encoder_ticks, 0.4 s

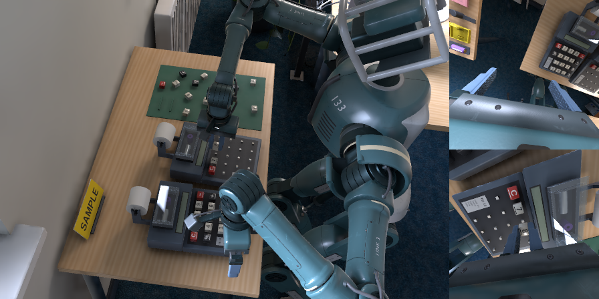R joints 100 15 -111 102 -84 71 0, 402 -14 865, 0 -1 -100, 99 -11 0, 17. L joints 117 85 -89 116 -75 114 -138, 328 401 1066, 0 0 -100, 15 -99 0, 110. Torso joints 353. Base. Camera 353 848 1963, 2 -61 -79, -99 -11 7
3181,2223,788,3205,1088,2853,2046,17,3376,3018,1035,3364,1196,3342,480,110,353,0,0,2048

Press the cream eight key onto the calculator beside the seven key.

3174,2214,787,3201,1083,2850,2024,9,3376,3018,1035,3364,1196,3342,480,110,353,0,0,2048
